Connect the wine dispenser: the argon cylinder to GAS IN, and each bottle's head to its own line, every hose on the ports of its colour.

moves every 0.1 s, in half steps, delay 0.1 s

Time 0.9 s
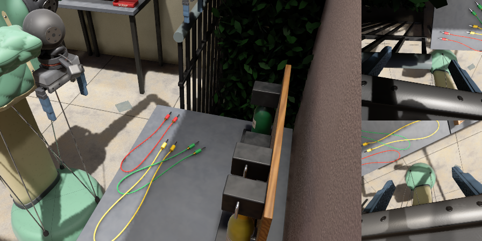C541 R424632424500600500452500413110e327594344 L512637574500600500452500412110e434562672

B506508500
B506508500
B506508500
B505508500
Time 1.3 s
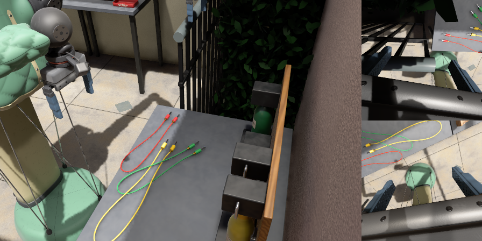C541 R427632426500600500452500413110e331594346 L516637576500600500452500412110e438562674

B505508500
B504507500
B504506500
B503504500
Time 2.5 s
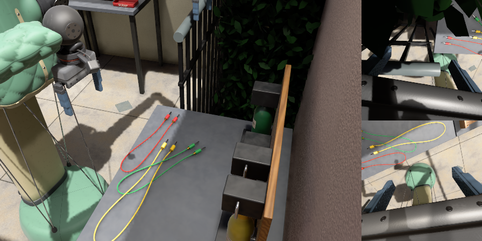C541 R433632429500600500452500413110e337594349 L521637578500600500452500413110e443562677

B503504500
B503504500
B503504500
B502504500
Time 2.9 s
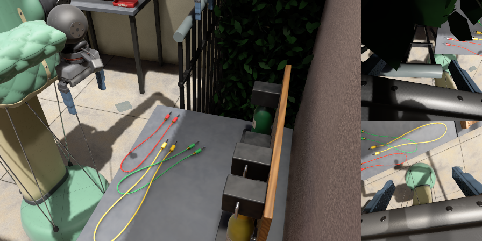C541 R435632430500600500452500413110e339594350 L523638579500600500452500413110e445562678

B502504500
B502503500
B502502500
hold
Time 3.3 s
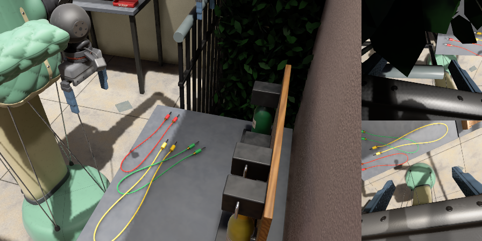C541 R436632431500600500452500413110e340594351 L525637580500600500451500413110e447562679

B501501500
hold
hold
hold
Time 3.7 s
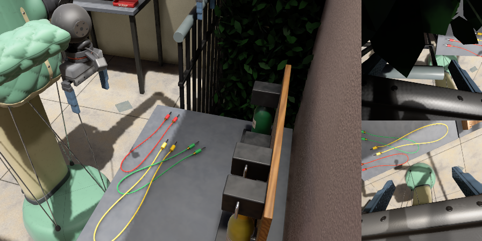C541 R437632431500600500452500413110e341594351 L525637580501600500451501413110e447562679

hold
L496496500500500500500
hold
hold
hold
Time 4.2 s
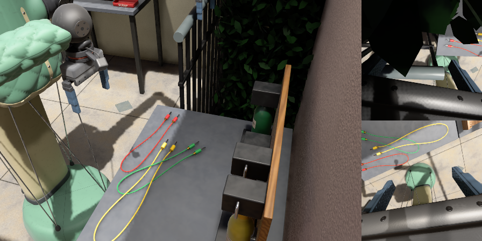C541 R437632431500600500452500413110e341594351 L525637580502600501451501413110e447562679

L496496500
hold
hold
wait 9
R497500503502502499500
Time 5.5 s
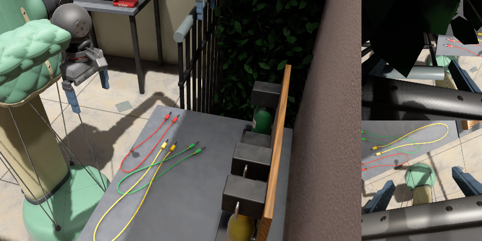C541 R437632431500600500452500413110e341594351 L525637580501600500451501413110e447562679

R499502509506504500500
R500506517510504503500
R503508525514506503500
R505510535519510504500
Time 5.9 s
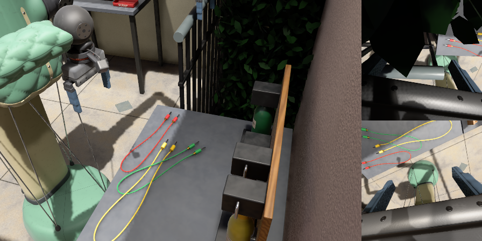C541 R438634434499600505449504414110e342595351 L525637580501600500451501413110e447562679

R505512541523514504500
R506512549527516504500
R508512555531518507500e522530502
R509510561533520509500e526530505
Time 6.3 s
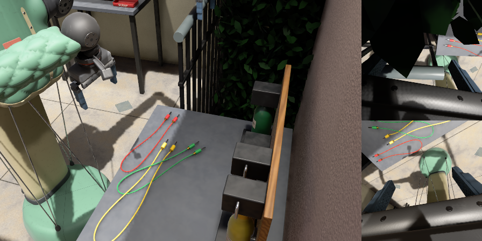C541 R440637443497597523440517422110e345600351 L525638580501600500451501413110e447562679

R510506565537524512500
R513502568541528516500
R517498571542530520500
R520492574546532525500
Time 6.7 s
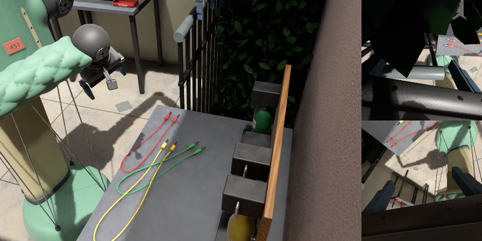C541 R443638458494586551424529442110e349607351 L525638580501600500451501413110e447562679

R522484573549534528500
R526478567552536534500
R534472564554538539500
R542468559554540545500
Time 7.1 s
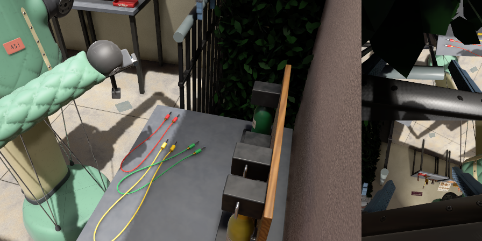C541 R449635474494560580406524475110e354619353 L525638580501600500451501413110e447562679

R549466550556542551500
R558466538558542557500
R565466524561540562500
R573470510560538567500
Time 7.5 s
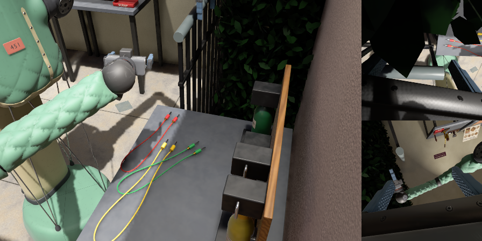C541 R462628484505522598401486508110e358633355 L525638580501600500451501413110e447562679

R578480497562536570500
R586492484563534574500
R590508472564532576500
R591524463565530580500
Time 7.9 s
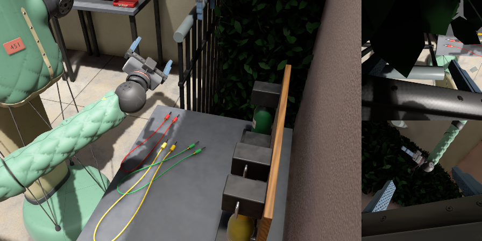C541 R480625482529486595427432512110e360649360 L525638580501600500451501413110e447562679

R593544453567528583500
R591562447567526583500
R594590449569526589500
R593612468565526591500
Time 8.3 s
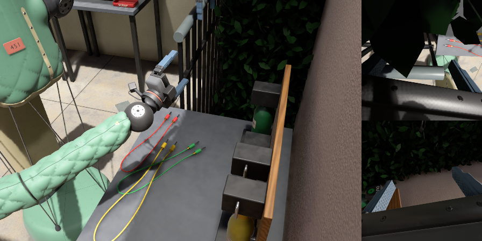C541 R501637472562472574483404478110e360667365 L525637580501600500451501413110e447562679

R584614506548522580500
R576610546527518571500
R565602573508514564500e588474539
R549600588495510558500e597458540
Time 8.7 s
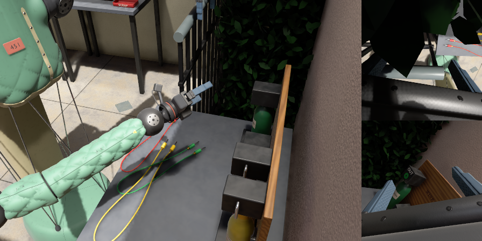C541 R520662476582495557530419449110e368676374 L525637580501600500451501413110e447562679

R533602584488508556500e594446537
R517602566485510555500e585444536
R503602542487512554500e571450533
R493598516491516555500e554466528
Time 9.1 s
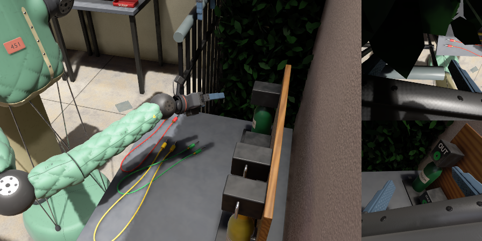C541 R527685493580534549558435451110e385668382 L525638580501600501451501413110e447561679

R484592493497520553500
R477588479501522551500
R471584470504524548500e513510516
R465576471505524545500e509520518
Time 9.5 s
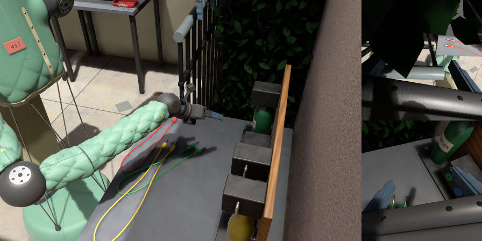C541 R524706491567564538571460442110e392664385 L525638580501600500451501413110e447561679

R463566476503522542500e507522517
R462556478502520538500e507518517
R463552482503518535500e507518517
R464542486502514532500e506516515
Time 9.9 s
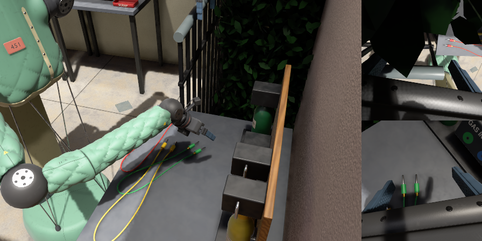C541 R516721486550581530569483430110e392668387 L525637580501600500451501413110e447562679

R467534487501512525500
R472526489500510522500
R475520490500508517500
R481512495501506513500
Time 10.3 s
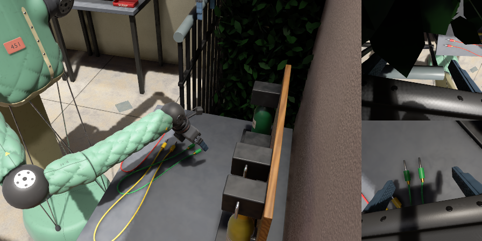C541 R510728483537589527564496424110e391670388 L525637580501600500451501413110e447561679

R486508497501504508500
R493502498
hold
hold
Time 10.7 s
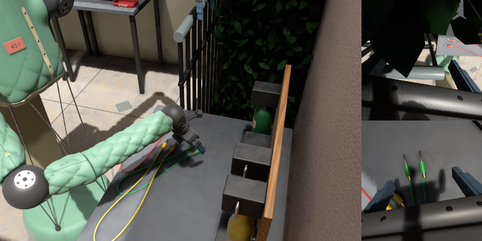C541 R508730482533590527563500422110e391671388 L525638580501600500451501413110e447561679

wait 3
R496494500
hold
R496494500
hold
hold
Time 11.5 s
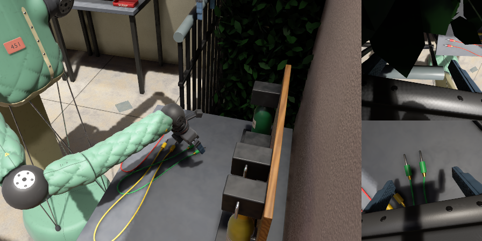C541 R508730482533590527563500422110e391671388 L525638580501600500451501413110e447561679

R500508500500500500460 L482494492
R503520501500502500460 L464492484
R505528502500502500460 L446490478
R506526504500502500460 L436490473
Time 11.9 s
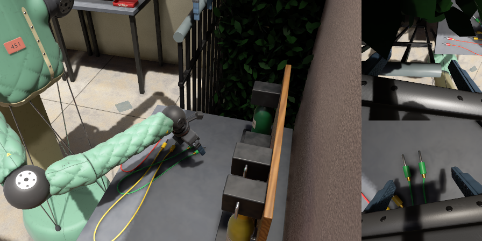C541 R508733483533591526562500422097e391672389 L520637578501600500451501413110e446561680

R506528504500502500460 L433490470
R507530506500502500462 L435488471499498503500
R509536507 L446490476
R512538508 L459492482
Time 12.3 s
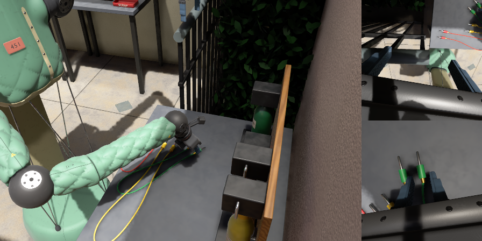C541 R510740484533591526561500421030e392675392 L507635572500600500452500412110e444559680

R510530509 L475494490
R505516507
hold
R498502501
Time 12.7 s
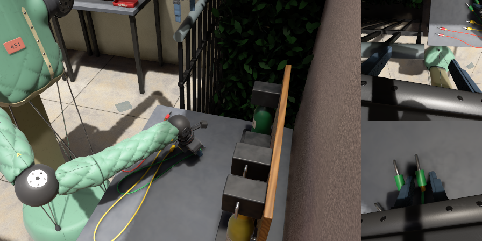C541 R512746485533591526561500421030e394679396 L503635570500600500452500412110e443558680

R498502501500500500470
hold
hold
hold
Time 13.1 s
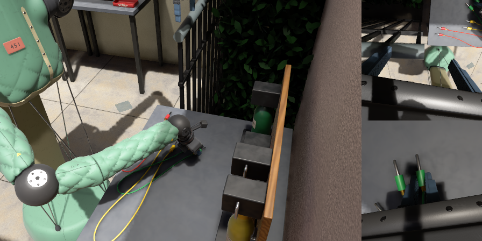C541 R512746485533591526561500421014e394679396 L503635570500600500452500412110e443558680

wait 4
L493494498
hold
hold
hold
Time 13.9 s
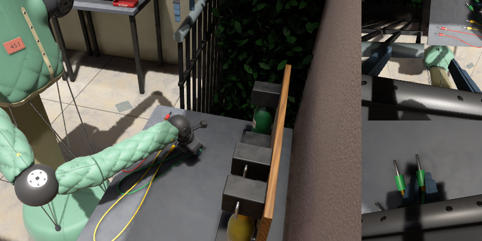C541 R512746485534591526561500421014e394679396 L503635570500600500452500412110e443558680

R500486500500502500500
R501466502500508500500
R506432504500520500500
R509410507500534500500e524472506
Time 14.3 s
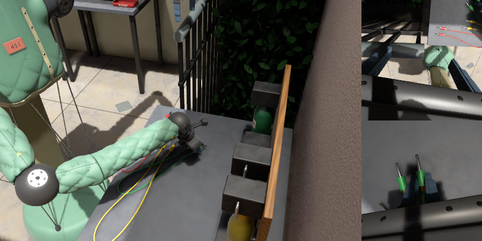C541 R513742486534591524557500418014e394678396 L503635570500600500452500412110e443558680

R513414510499550498500e530478516 L494494500
R515432511499562498500e533492530
R520454512499566498500
R525468514501568497500
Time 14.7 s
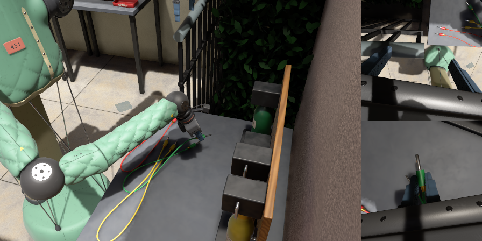C541 R517725488542590509521500402014e399674397 L503634570500600500452500412110e443558681

R531492514499564498500
R543510511499558498500e547516576
R559516497499540498500e544504569
R569514480499522498500e539496556
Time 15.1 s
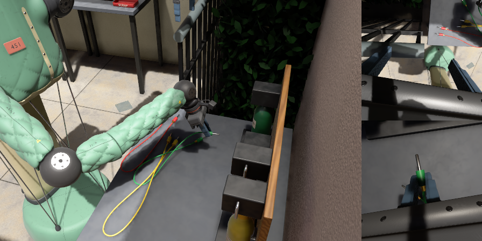C541 R526725491542590490477500403014e407677410 L503634570500600500452500412110e443558680

R558508478500510500500
R539504485502506499500
R518498491
R503498497499500498500
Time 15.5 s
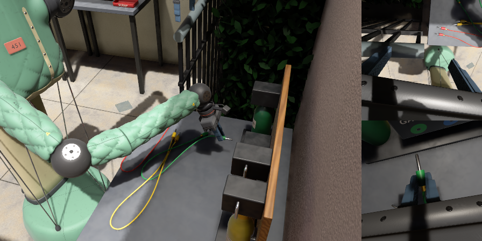C541 R537728487541590486469500405014e412676418 L503634570500600500452500412110e443558680

hold
hold
R507498491501500502500
R516502481
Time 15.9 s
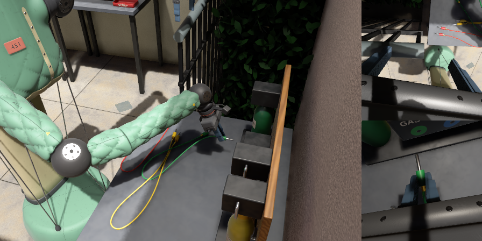C541 R538728486542590486469500405014e413676418 L503634570500600500452500412110e443558680

R521502477501500502500
R524500478
R522496485
R520496490
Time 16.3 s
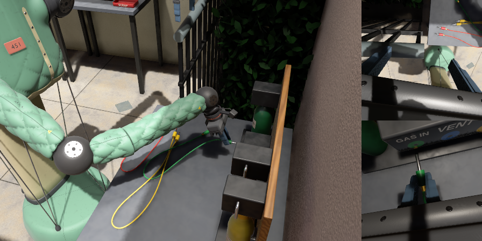C541 R543729482540591486469499405014e414675420 L503634570500600500452500412110e443558680

R521496492
R522496491e519488527
R521496492
R519496493500498496500
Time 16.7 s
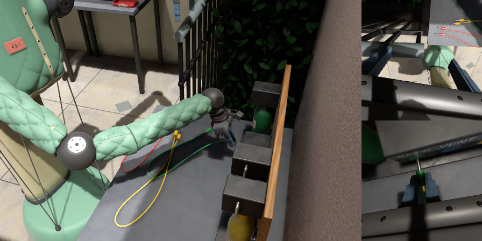C541 R548729480540591486469499405014e416673422 L503634570500600500452500412110e443558680

R515496494500498494500
R515496494497500493500
R513496495497500493500
R514496497
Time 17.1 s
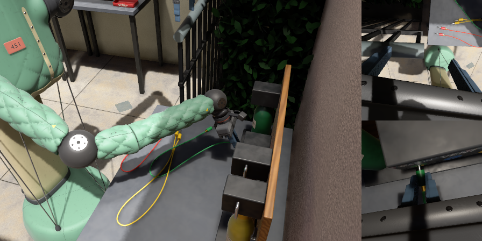C541 R551729479542589485469499405014e417672424 L503634570500600500452500412110e443558680

R513496495500500494500
R512496498500500494500
R511494496
R514494497499500498500
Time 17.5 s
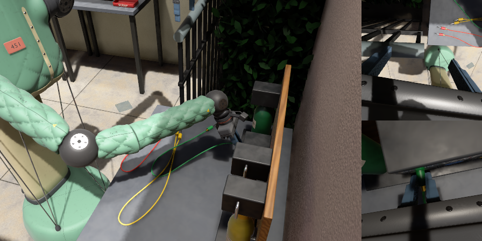C541 R553729478544588485469500405014e418672425 L503634570500600500452500412110e443558680

R518494495499500498500
R521494494
hold
R521496492502500495500
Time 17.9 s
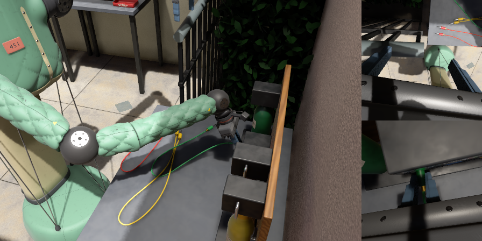C541 R553729478542589485469499405014e419672426 L502634570500600500452500412110e443558680

hold
hold
hold
R507494497501500497500
R498492501503500501500
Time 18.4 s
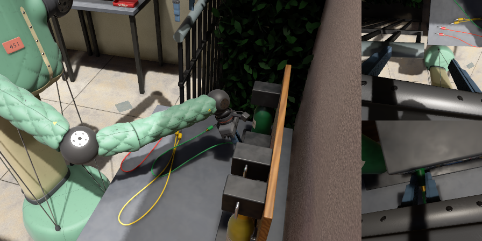C541 R553729478542590486469499405014e419672427 L502634570500600500452500412110e443558680

R494492502503500503500
hold
hold
hold
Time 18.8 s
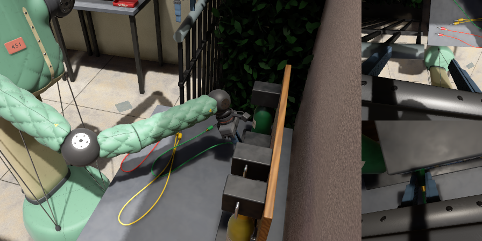C541 R553729478541590486469500405014e419672425 L503635570500600500452500412110e443558680

R496492501500498500516
R498492501
R498490501
R496486501
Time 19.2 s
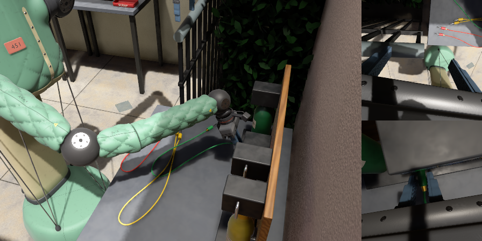C541 R553729478541590487470500405030e419672425 L503634570500600500452500412110e443558681

R492478501e510488509
R484464504500498500500
R452456514500488500500
R416460533501476502500
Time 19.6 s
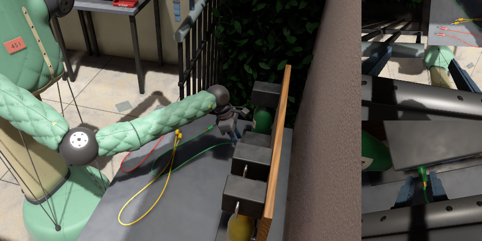C541 R551723479541590487471500404030e419669423 L503634570500600500452500412110e443558680

R395476549501464502500e465514449
R389494569500456500500e466516457
R393508582500450500500e470522473
R398514591501446502500e477522485
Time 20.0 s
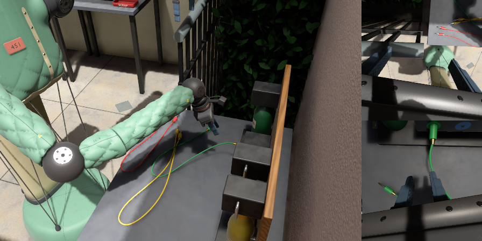C541 R529720492543590499499499400030e410672411 L502634570500600500452500412110e443558680

R400520597501446502500e484520493
R399522593501446502500e486520497
R397524594501446502500e490520502
R398526591501446502500e494518507
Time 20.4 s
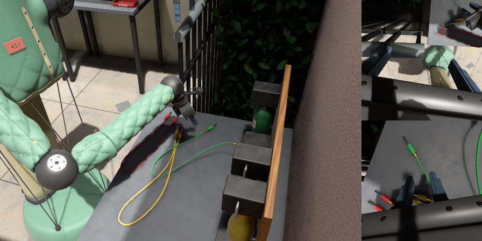C541 R508724512539591516539499408030e405676407 L503634570500600500452500412110e443558680

R403528587503448501500e498518511
R409526580503452501500e499516515
R433520558500466500500
R456510536500478500500
